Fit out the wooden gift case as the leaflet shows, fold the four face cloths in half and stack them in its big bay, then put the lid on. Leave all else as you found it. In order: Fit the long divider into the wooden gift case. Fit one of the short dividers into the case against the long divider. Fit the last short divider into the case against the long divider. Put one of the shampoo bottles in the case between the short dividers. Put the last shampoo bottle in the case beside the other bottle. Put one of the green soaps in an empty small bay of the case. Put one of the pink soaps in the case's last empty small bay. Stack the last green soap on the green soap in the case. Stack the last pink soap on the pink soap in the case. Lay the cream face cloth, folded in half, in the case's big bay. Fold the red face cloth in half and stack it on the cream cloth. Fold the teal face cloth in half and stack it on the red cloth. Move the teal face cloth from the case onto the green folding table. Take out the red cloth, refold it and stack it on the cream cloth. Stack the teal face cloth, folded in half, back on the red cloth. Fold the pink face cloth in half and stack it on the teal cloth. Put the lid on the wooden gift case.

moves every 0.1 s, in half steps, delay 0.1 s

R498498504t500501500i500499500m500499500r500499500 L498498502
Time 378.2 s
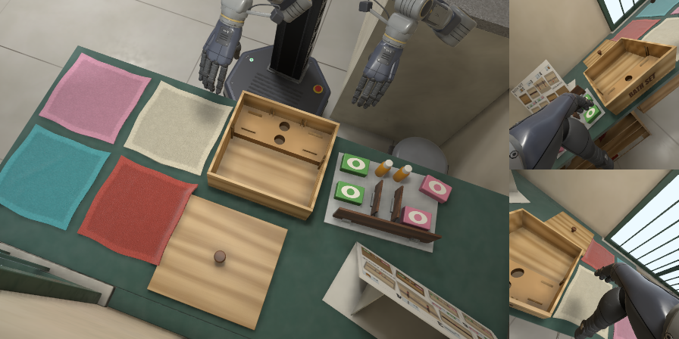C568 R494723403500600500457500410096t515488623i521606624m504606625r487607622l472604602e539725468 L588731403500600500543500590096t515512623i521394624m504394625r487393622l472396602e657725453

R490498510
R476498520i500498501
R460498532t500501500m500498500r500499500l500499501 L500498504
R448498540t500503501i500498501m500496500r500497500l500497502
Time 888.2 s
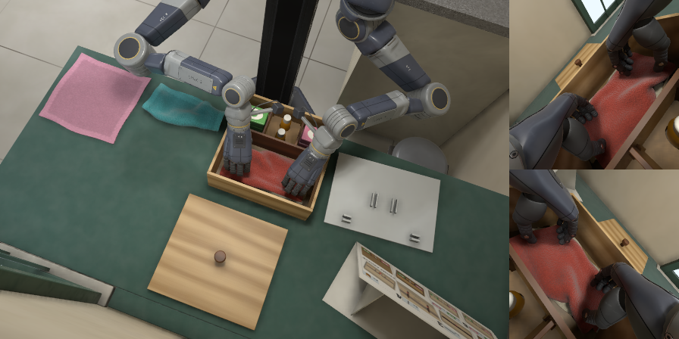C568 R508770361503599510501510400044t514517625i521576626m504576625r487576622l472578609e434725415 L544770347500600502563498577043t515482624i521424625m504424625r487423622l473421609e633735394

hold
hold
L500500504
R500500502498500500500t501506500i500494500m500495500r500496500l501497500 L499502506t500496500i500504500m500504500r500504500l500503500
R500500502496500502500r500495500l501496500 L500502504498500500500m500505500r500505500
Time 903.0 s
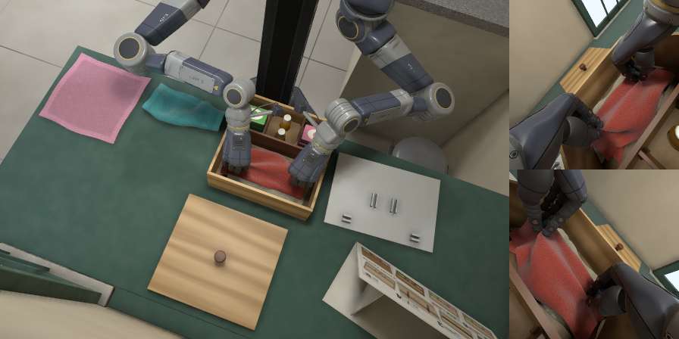C568 R506771357500600499501499400000t515538625i521553626m503549627r488547621l472549609e433725415 L544762347501600502563498577000t514464625i524452625m502452626r487454622l473451610e633730390

Rt503525490i499486494
hold
hold
Rm501492495
hold
hold
Rm502492496
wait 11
R500496504 L500498502496500502500
R500494502502500498500
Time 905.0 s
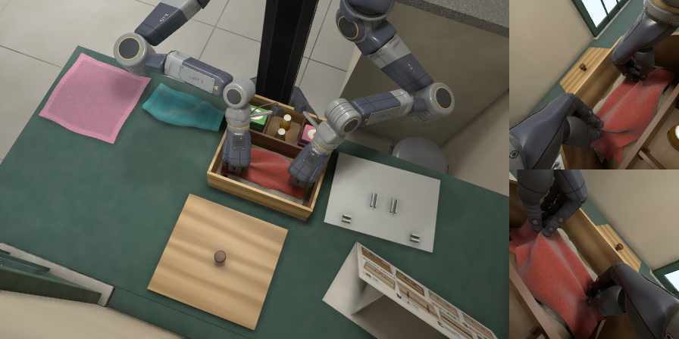C568 R506771357500600499501499400000t515538625i522552626m503549626r488547621l472549609e433725415 L544762347501600502563498577000t514464625i524452625m502452626r487454622l473451610e633730391

R500488502 L500498502496500502500
R500484502
R500480502
R500474502 L498498502
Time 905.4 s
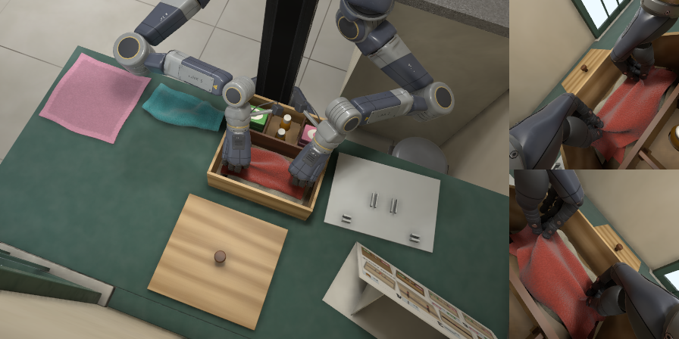C568 R506768357500600501501501400000t515538625i522552626m503549626r488547621l472549609e433724415 L544762346500600499563500577000t514464625i524452625m502452626r487454622l473451610e633731391

R500470502 L498494500
R498468502 L498488498
R498466500 L496480498
R498466502 L496476496
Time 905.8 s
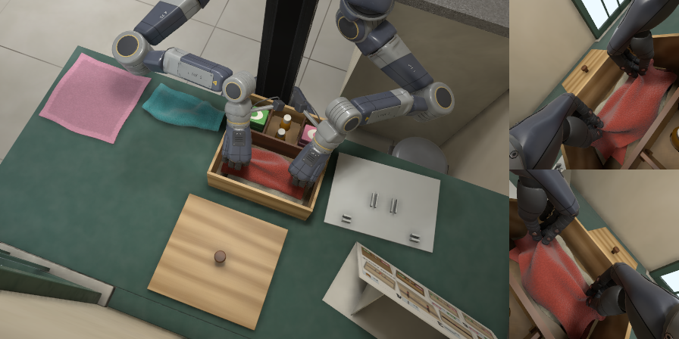C568 R506762357500600500501500400000t515538625i522552626m503549626r488547621l472549609e433721414 L544760346500600499563500577000t514464625i524452625m502452626r487454622l473451610e633729390

R500464500e501476492 L496470496
R498462500 L498468496
R498460500 L498464496
R498460500 L496462496
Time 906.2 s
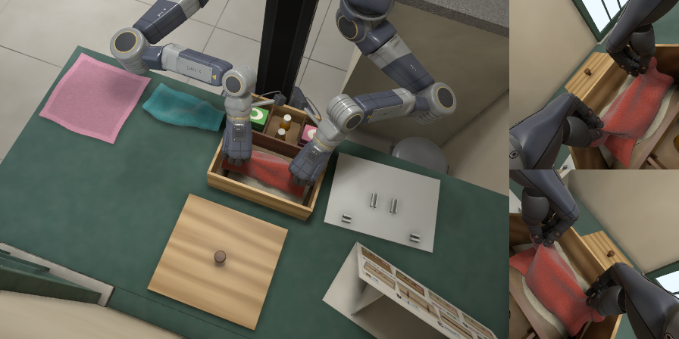C568 R506754356500600500501500400000t515538625i522552626m503549627r488547621l472549609e434717412 L544754344500600499563500577000t514464625i524452625m502452626r487454622l473451610e632726387

R498462500 L496460498e496472483
R498464500 L498462498e498472486
R500466502 L498466500e495478487
R500470502 L498470500e497482490
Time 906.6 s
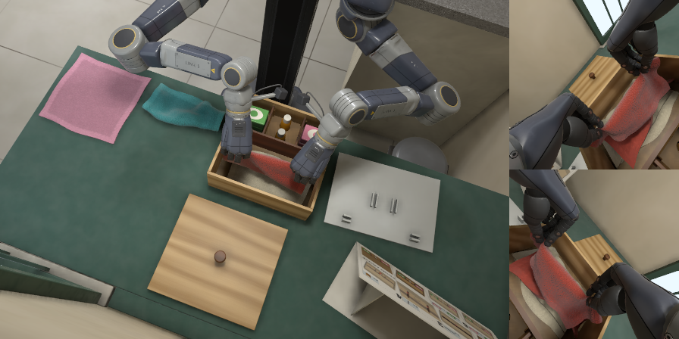C568 R506746356500600500501500400000t515538625i522552626m503549627r488547621l472549609e434713411 L543746343500600499563500577000t514464625i524452625m502452626r487454622l473451610e631720384

R500476500 L498476500
R498482500 L498482500
R498490502
L500496502
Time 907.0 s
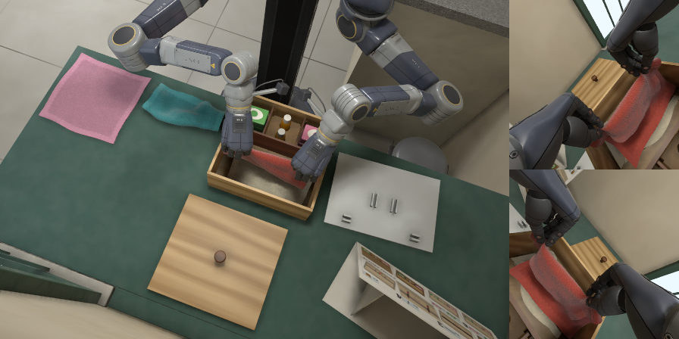C568 R506741355500600500501500400000t515538625i522552626m503549627r488547621l472549609e434711410 L543741343500600499563501577000t514464625i524452625m502452626r487454622l473451610e630718383

hold
hold
hold
hold
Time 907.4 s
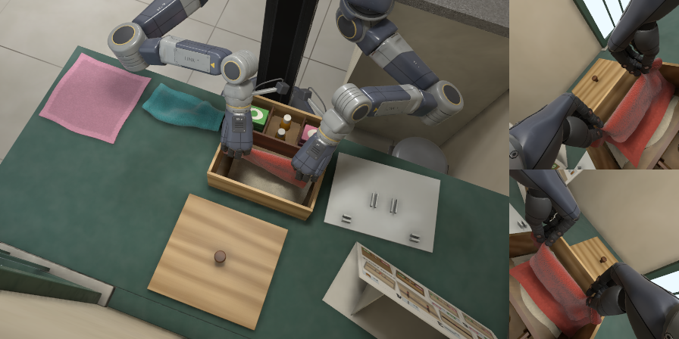C568 R506741355500600500501500400000t515538625i522552626m503549627r488547621l472549609e434711410 L543741343500600499563500577000t514464625i524452625m502452626r487454622l473451610e631718383

hold
R500490504 L499488506
R499480508 L501478510
R501470510 L503468512
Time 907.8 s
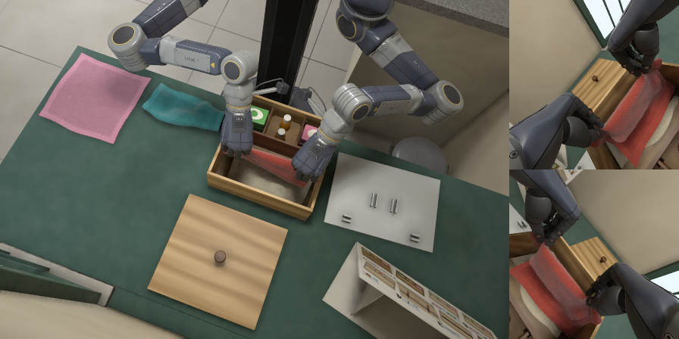C568 R506740356500600500501500400000t515538625i522552626m503549627r488547621l472549609e435710410 L543740343500600500563500577000t514464625i524452625m502452626r487454622l473451610e631717383

R503462512e505474494 L503462512502500500500
R504456515e505468494 L502456514
R504450517 L502450514
R504444515 L503444512
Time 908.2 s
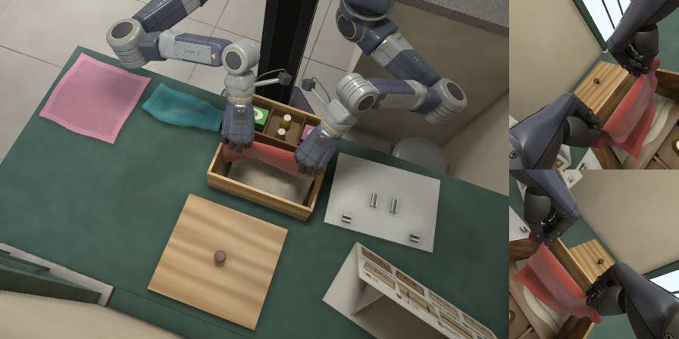C568 R507732358500600500501500400000t515538625i522552626m503549627r488547621l472549609e435704409 L544731346500600500563500577000t514464625i524452625m502452626r487454622l473451610e630711381

R503438510500500502500 L501438510
R501434506 L501434506e491454489
R502432504 L500432504
R500428504e510458497 L500430504
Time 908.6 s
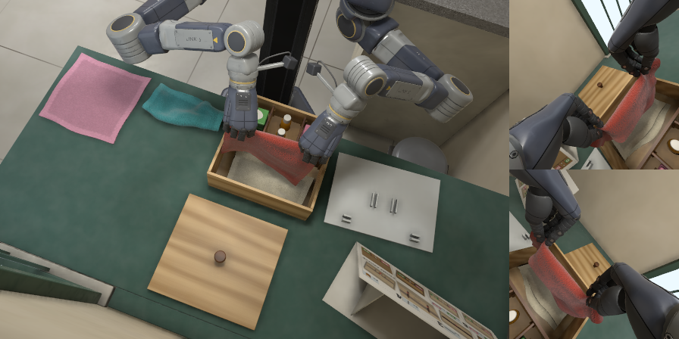C568 R507718359499600500501500400000t515538625i522552626m503549627r488547621l472549609e438696407 L545718347500600500563500578000t514464625i524452625m502452626r487454622l473451610e629702379

R497428506e510458499 L498428504
R493432505e508464501 L494430503
R489438505e504468504 L487438505e474466483
R473454509e486478515 L471456509e457482471
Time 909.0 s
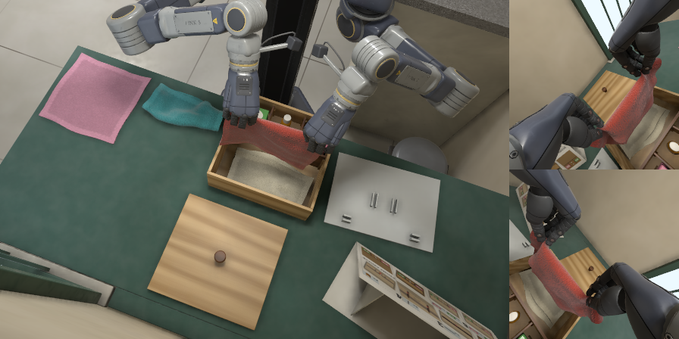C568 R507703360499600500501500400000t515538625i522552626m503549627r488547621l472549609e440688408 L544703347500600500563500577000t514464625i524452625m502452626r487454622l473451610e624693376

R454472513e465482530 L454472513e449488466
R438488515e449486543 L438486515500502500500e443490468
R430498519e445500546 L430494517
R427502520500502500500 L428498518
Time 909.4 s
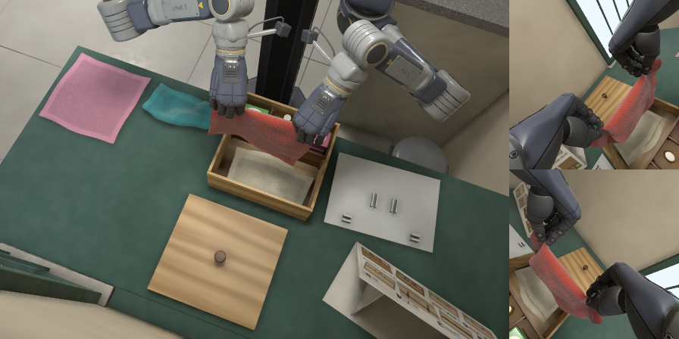C568 R496698362499600500501500400000t515538625i522552626m503549627r488547621l472549609e431685416 L533698349500600501564500577000t514464625i524452625m502452626r487454622l473451610e613690370

R430502519 L430496517498502500500
R430500519500502500500e453518547 L430496517
R430500519e451502561 L430498517
R430500519500502500500e458504558 L430498517
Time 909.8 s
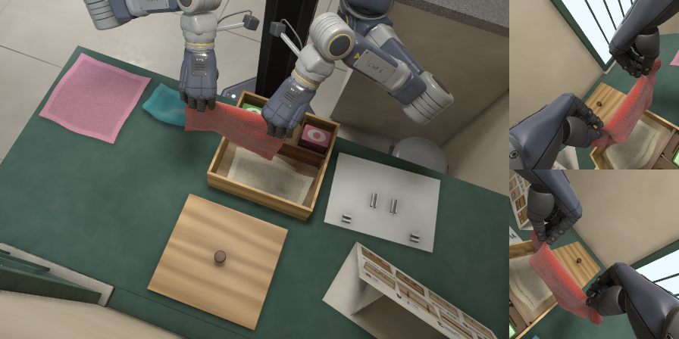C568 R481699366500600500500500400000t515538625i522552626m503549627r488547621l472549609e420688427 L518697352500600500565500576000t514464625i524452625m502452626r487454622l473451610e600685366

R430500519e465518548 L430496519500502500500
R430502519e469522547 L432498517
R430502517500502500500 L432498515e432496493
R432504515 L432500513500502502500
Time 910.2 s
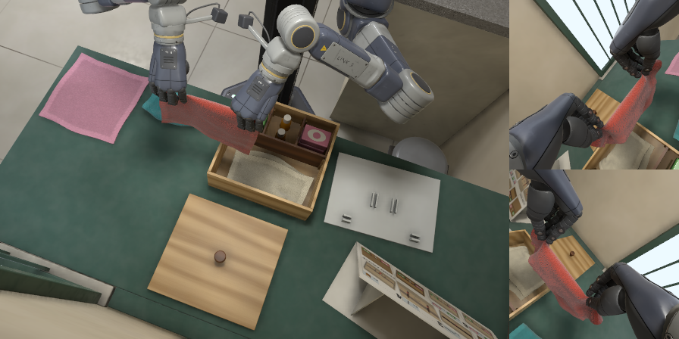C568 R465699369500600500499500400000t515538625i522552626m503549627r488547621l472549609e413692438 L502697356501600501565499576000t514464625i524452625m502452626r487454622l473451610e586682364

R433508509500502500500 L431504509
R434514501 L434508499498502502500
R434518495500504502500 L434512493
R435520491 L435516487500504500500
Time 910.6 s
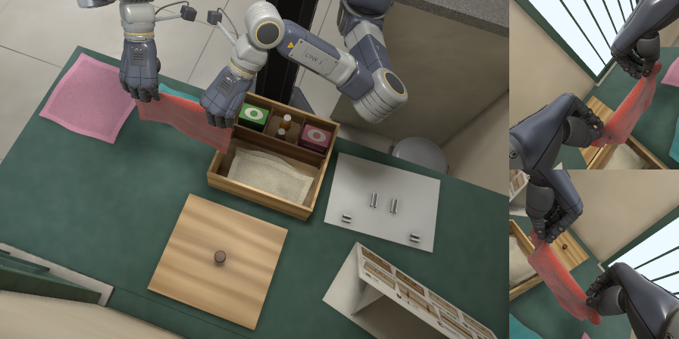C568 R450702370500600500498500400000t515538625i522552626m503549627r488547621l472549609e409698445 L487698356500600500566500575000t514464625i524452625m502452626r487454622l473451610e572682364

R437522489500504500500e491520525 L435516485
R437524487 L437516485500502502500
R437522487500502502500 L439516485498502502500
R443522490500502502500 L441516486498504502500
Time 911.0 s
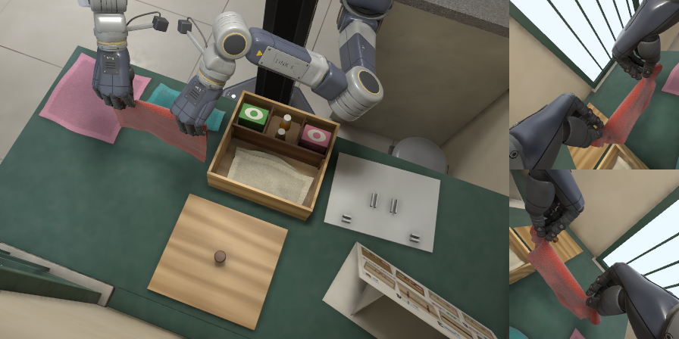C568 R435707367500600500495500400000t515538625i522552626m503549627r488547621l472549609e408703450 L472702353500600501568499573000t514464625i524452625m502452626r487454622l473451610e560683366

R447524490500504500500 L445518486e456504513
R457530491 L455524489500502502500
R471536493 L467528492
R485540494 L483536494
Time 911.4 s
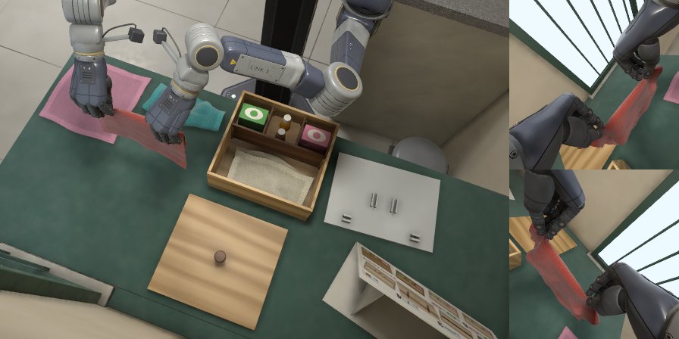C568 R424714365500600500493500400000t515538625i522552626m503549627r488547621l472549609e407708452 L460707350500600501569499572000t514464625i524452625m502452626r487454622l473451610e552685369

R494544497 L492542495
R500544498 L498544498
R502542500 L500542498
R502538500 L502538500
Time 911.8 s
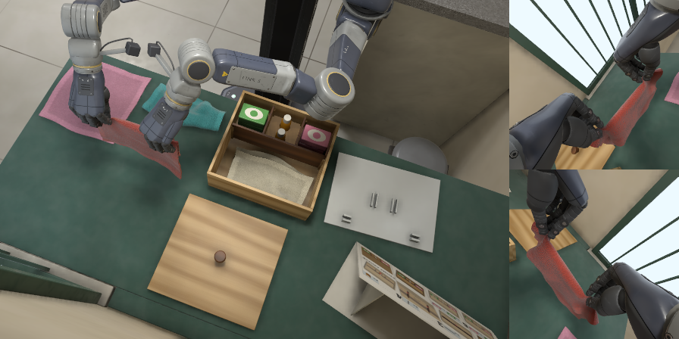C568 R422723364500600500493500400000t515538625i522552626m503549627r488547621l472549609e408715454 L458717349500600500569500572000t514464625i524452625m502452626r487454622l473451610e552691367

R502532500 L502532500
R502526498 L502526500e502508498
R502522500 L502522500
R502512502
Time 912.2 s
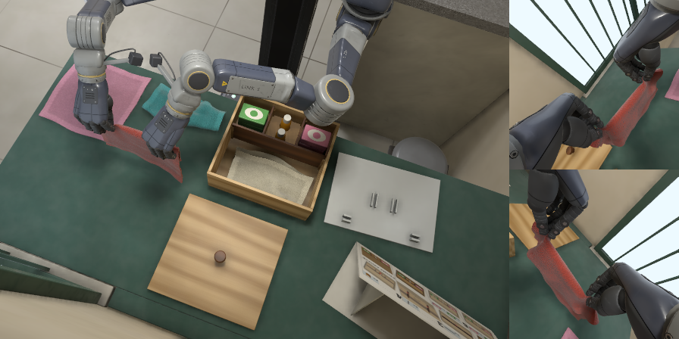C568 R422731364500600500493500400000t515538625i522552626m503549627r488547621l472549609e409720455 L457724348500600500569500572000t514464625i524452625m502452626r487454622l473451610e553693367

L504502502
hold
hold
hold
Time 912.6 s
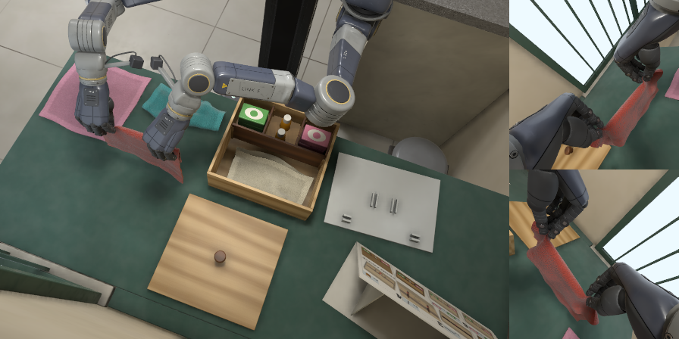C568 R422732364500600500493500400000t515538625i522552626m503549627r488547621l472549609e409720455 L457725348500600500569500572000t514464625i524452625m502452626r487454622l473451610e553694367

hold
R504498500 L504498500
R506496499 L506498501
hold
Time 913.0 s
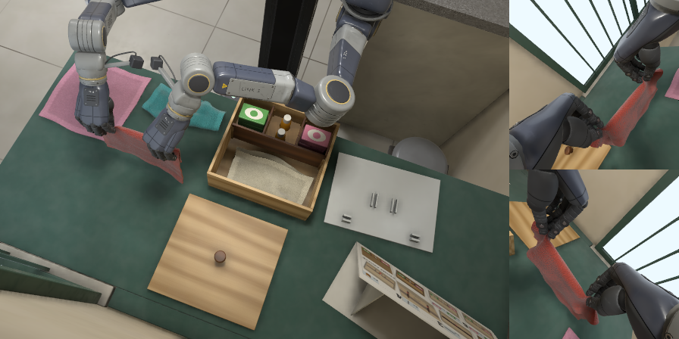C568 R422732364500600500493500400000t515538625i522552626m503549627r488547621l472549609e409720455 L458725348500600500569500572000t514464625i524452625m502452626r487454622l473451610e553694366

hold
hold
hold
hold
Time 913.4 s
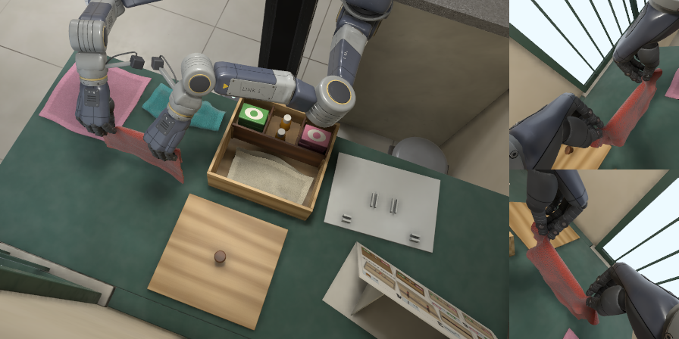C568 R422731363500600500493500400000t515538625i522552626m503549627r488547621l472549609e409720455 L458725348500600500569500572000t514464625i524452625m502452626r487454622l473451610e553694366

R504508504 L506504505
R507520509 L507508511
R510530515500502500500 L508514517500502500500
R512534521 L508520519
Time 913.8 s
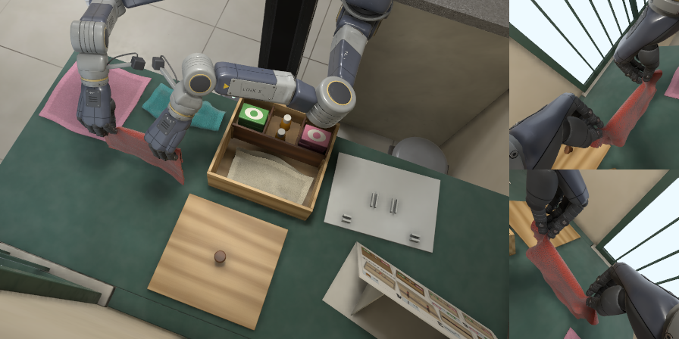C568 R423734364500600500493500400000t515538625i522552626m503549627r488547621l472549609e409724457 L458726349500600500570500572000t514464625i524452625m502452626r487454622l473451610e554695366

R512538523 L510526521
R512542521 L510528521498500498500
R514540522 L512530523
R512536523 L515534528500500500500
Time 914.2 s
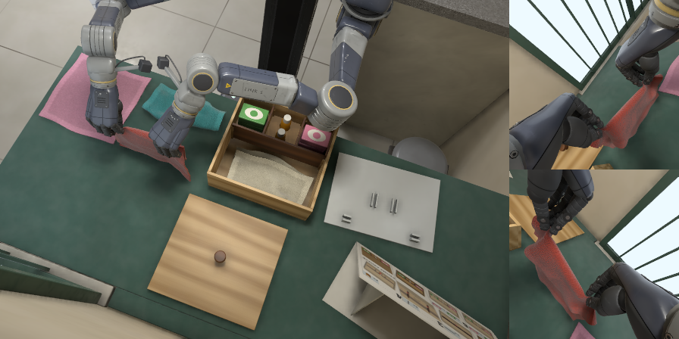C568 R425744369500600500492500400000t515538625i522552626m503549627r488547621l472549609e411731462 L460732354501600500570500571000t514464625i524452625m502452626r487454622l473451610e556698365

R513530526e509522529 L519534532
R515526528e509518529 L520532534
R517524530e509520527 L518530536
R515524530 L518534536
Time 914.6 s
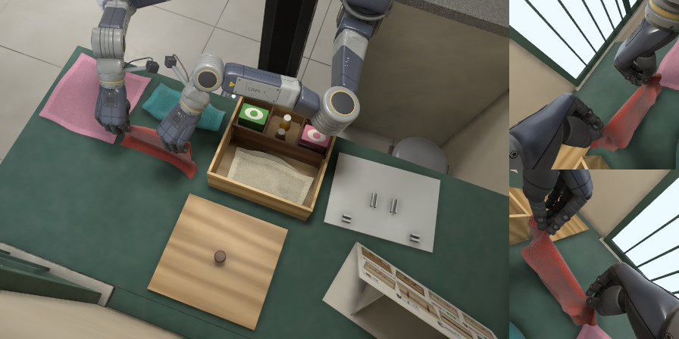C568 R427750375500600500492500400000t515538625i522552626m503549627r488547621l472549609e413736469 L463739361500600500570500571000t514464625i524452625m502452626r487454622l473451610e559702364

R515524528 L518532536
R515524528e509512511 L520532536e510512497
R517526530e515524528 L520532536
R517524530 L520530536
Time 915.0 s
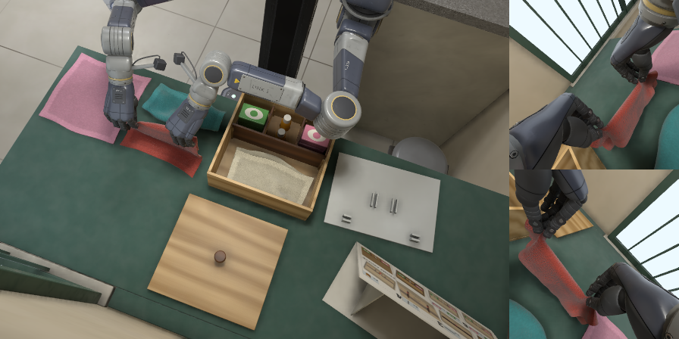C568 R430756381500600500492500400000t515538625i522552626m503549627r488547621l472549609e416741475 L467747368500600500570500571000t514464625i524452625m502452626r487454622l473451610e561705363

R517524530 L520530536
R515526530 L518532536
R515526530 L518532536
R515524528 L518532536
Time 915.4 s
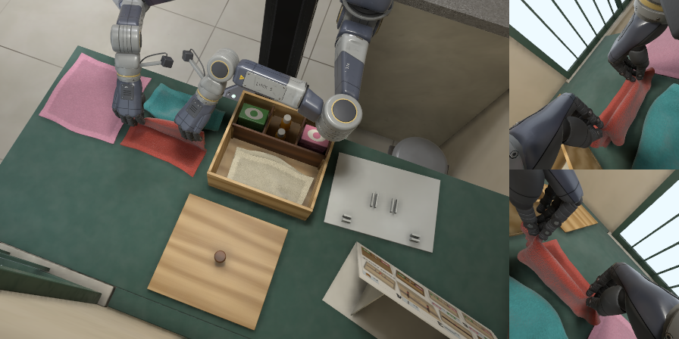C568 R433762387500600500492500400000t515538625i522552626m503549627r488547621l472549609e421747482 L471754376500600500570500571000t514464625i524452625m502452626r487454622l473451610e562709363

R513524526 L518532534i495511495
R513524526 L518534534
R514522524 L518532534
R512520521 L518530534i499513494e500512502
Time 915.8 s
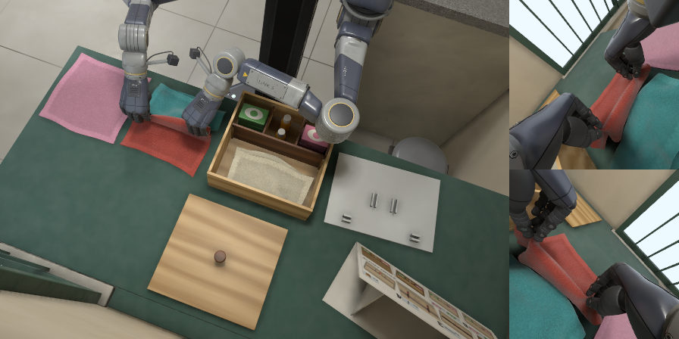C568 R436767392500600500492500400000t515538625i522552626m503549627r488547621l472549609e426752488 L474761383500600500570500571000t513464625i519450625m502451626r487454622l473451610e562714364

R510516517 L515528530
R508514515 L513526526
R507510511 L512522519i503515494
R505506509e503502508 L509514513
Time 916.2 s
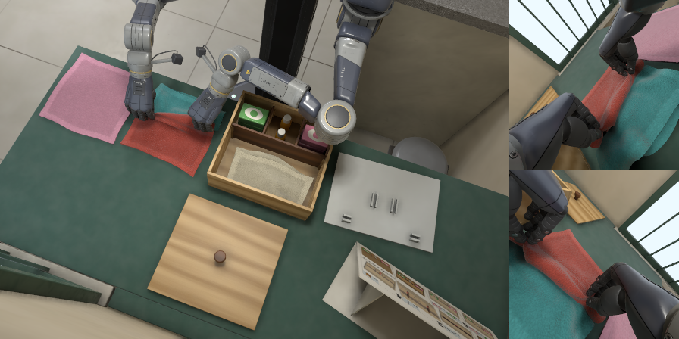C568 R438771396500600500492500400000t515538625i522552626m503549627r488547621l472549609e431754491 L477768389500600500570500571000t512463625i517449625m502451626r487454622l473451610e561716365

R504504504e499498506 L505508509
Re498498502 L504502504
hold
hold
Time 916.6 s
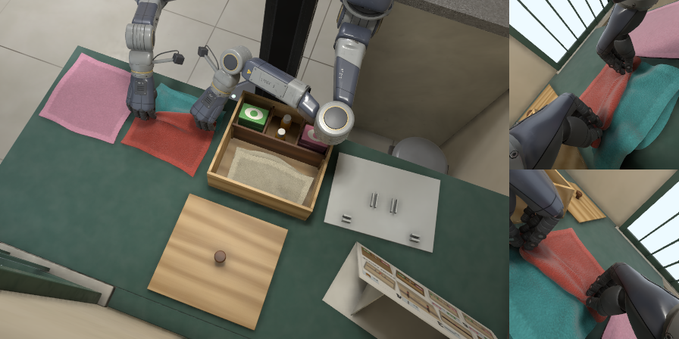C568 R438772396500600500492500400000t515538625i522552626m503549627r488547621l472549609e431754492 L478769391500600500570500571000t515463625i523450626m502452626r487454622l473451610e561717365

R502494502t503524491i498487495m502492496r500501500 L502496500i497514494r500499500
R502492502t502515494i499494497m501499497r499506501l499505501 Lt502485494i498506497m502500498r500494500l498495500
R502494500t501498498i500510501m500510499r499514501l498513501 L502496500t501501498i498492500m500488500r499483502l498485501
R502496500t500487499i500516500m500515500r500517501l499521501 Lt500512499i498483501m501479501r500483500l499476500
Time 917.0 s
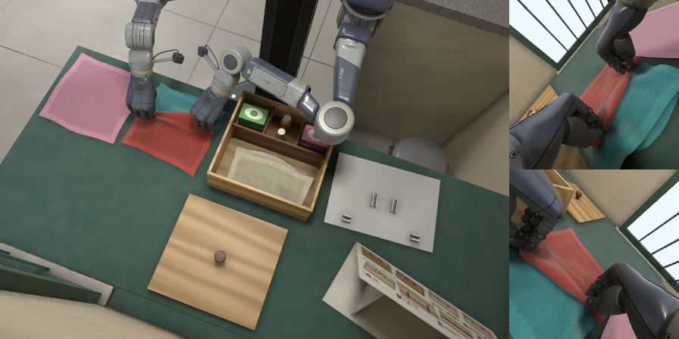C568 R438771396500600500492500400000t515539624i522555626m504552626r487553622l471554610e430754492 L477769391501600500570500571000t515462624i523448626m503449625r487447622l471445610e561717365

Rt500484500i499517500m500519500r500519501l501518499 Lt500516500i499480501m501484500r500483499l501483500
Ri499511499r501511499l502510499 Li499485499m501488499l501492499
Rt500494500i500504499m500506499r500506499l501505499 Lt500506500i499494499l501498499
Lt500501500r500498500
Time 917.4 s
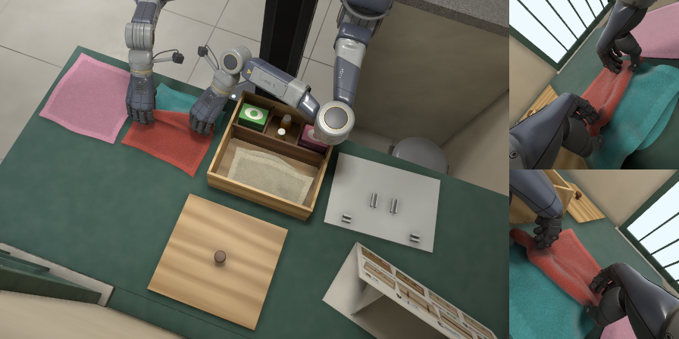C568 R438771396500600500492500400032t515524624i521570626m504570626r487570621l472571610e430754492 L478769390501600500570500571032t515477624i521429625m504431625r487431621l472429610e561717365

R502490498r500501500 L504492500i500501500
R501478494 L504480498
R499466492 L501468494
R497458490t500501500r500499500l500499500 L497462492t500499500r500501500l500501500e498474496
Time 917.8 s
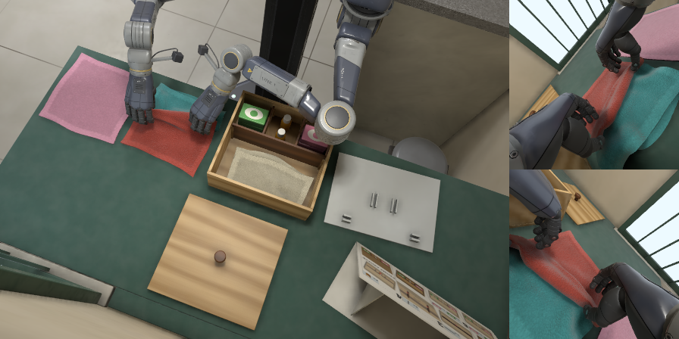C568 R437767395500600500493500400032t515523624i521570625m504570625r487570621l472573610e427751489 L478765390500600500570500571032t515477624i521430625m504430625r487430621l473428609e562715364

R495462487498500502500t500503500i500499500r500494500l500494500 L494468481t500498500i500501500r500504500l500505500
R492476481t501508499i500496500m500498500 L487480470498500502500t501492499i500504499m500501500r500502500l500503500
R488488477496502502500t500501500i500499500m500499500 L482490462496500504500t500499500i500501500m500499500
R487496472496502502500t500507498i500496499m500497499r500498500l501498500 L481498456t501494499i500503500m500502500r500501500l500501500
